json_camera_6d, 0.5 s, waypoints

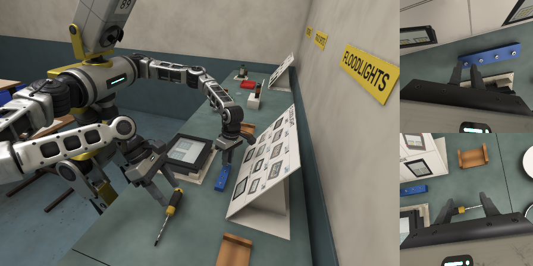R -82 158 559, 52 81 28, -29 47 -83, 60. L 110 115 842, -4 86 51, -73 32 -61, 20. Base. Camera 566, 4 -86 -50
{"right": {"position": [-0.082, 0.158, 0.559], "rotation": [0.805, -0.353, -0.476, -0.286, 0.472, -0.834], "gripper": 0.060}, "left": {"position": [0.110, 0.115, 0.842], "rotation": [0.686, 0.389, -0.615, -0.727, 0.324, -0.605], "gripper": 0.020}, "base": [0.000, 0.000, 0.000]}

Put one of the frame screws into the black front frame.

{"right": {"position": [-0.082, 0.158, 0.559], "rotation": [0.805, -0.353, -0.476, -0.286, 0.472, -0.834], "gripper": 0.060}, "left": {"position": [0.110, 0.126, 0.848], "rotation": [0.686, 0.387, -0.616, -0.727, 0.325, -0.605], "gripper": 0.020}, "base": [0.000, 0.000, 0.000]}
